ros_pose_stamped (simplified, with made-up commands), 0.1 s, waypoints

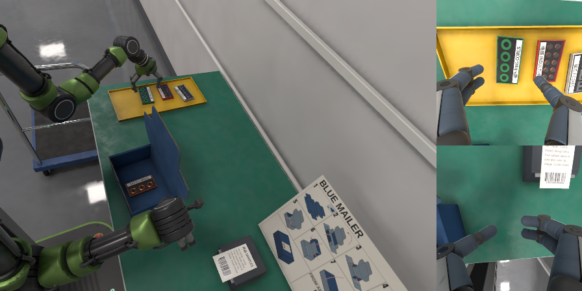R 410 -232 136, 25 -13 -96, 1 -99 13, 36, tips 0 -27 129, 12 26 131, -12 26 131. L 536 480 75, 1 10 -100, 99 -12 0, 86, tips 0 52 145, 12 -51 147, -12 -51 146. Base. Camera 251 -494 913, 40 50 -76, 88 -45 16
right_pose: {position: {x: 0.4102, y: -0.2320, z: 0.1360}, orientation: {x: 0.990, y: 0.014, z: 0.124, w: 0.066}}
right_gripper: {position: 0.0356}
right_thumb: {thumb_x: 0.0000, thumb_y: -0.0270, thumb_z: 0.1294}
right_index: {index_x: 0.0115, index_y: 0.0256, index_z: 0.1309}
right_middle: {middle_x: -0.0115, middle_y: 0.0257, middle_z: 0.1309}
left_pose: {position: {x: 0.5360, y: 0.4798, z: 0.0750}, orientation: {x: -0.747, y: -0.663, z: -0.037, w: 0.033}}
left_gripper: {position: 0.0857}
left_thumb: {thumb_x: 0.0000, thumb_y: 0.0521, thumb_z: 0.1453}
left_index: {index_x: 0.0115, index_y: -0.0507, index_z: 0.1468}
left_middle: {middle_x: -0.0115, middle_y: -0.0507, middle_z: 0.1464}
base: {forward: 0.0000, left: 0.0000, turn_left: 0.000}

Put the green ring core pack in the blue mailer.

right_pose: {position: {x: 0.4104, y: -0.2322, z: 0.1358}, orientation: {x: 0.990, y: 0.015, z: 0.124, w: 0.063}}
right_gripper: {position: 0.0359}
right_thumb: {thumb_x: 0.0000, thumb_y: -0.0277, thumb_z: 0.1294}
right_index: {index_x: 0.0115, index_y: 0.0258, index_z: 0.1308}
right_middle: {middle_x: -0.0115, middle_y: 0.0259, middle_z: 0.1309}
left_pose: {position: {x: 0.5356, y: 0.4787, z: 0.0534}, orientation: {x: -0.750, y: -0.659, z: -0.038, w: 0.032}}
left_gripper: {position: 0.0771}
left_thumb: {thumb_x: 0.0000, thumb_y: 0.0471, thumb_z: 0.1453}
left_index: {index_x: 0.0115, index_y: -0.0467, index_z: 0.1468}
left_middle: {middle_x: -0.0115, middle_y: -0.0457, middle_z: 0.1464}
base: {forward: 0.0001, left: 0.0000, turn_left: 0.000}
